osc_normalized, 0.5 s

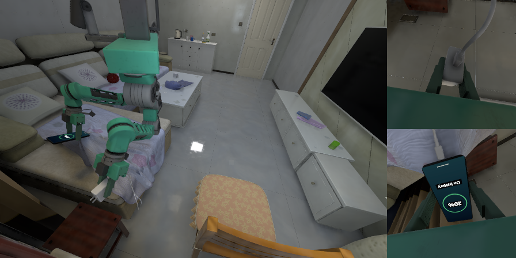R 389 188 774, 26 28 -93, -75 66 -1, 74. L 137 569 807, 35 46 -81, -79 61 0, 27. Base. Camera -94 864 1334, -21 -75 -63, -98 20 9

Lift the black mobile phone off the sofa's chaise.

[0.053, 0.137, 0.728, 0.146, -0.130, -0.150, -0.25, -0.049, -0.049, 0.556, 0.174, -0.141, 0.013, 1.00, 0.000, 0.000, 0.000]
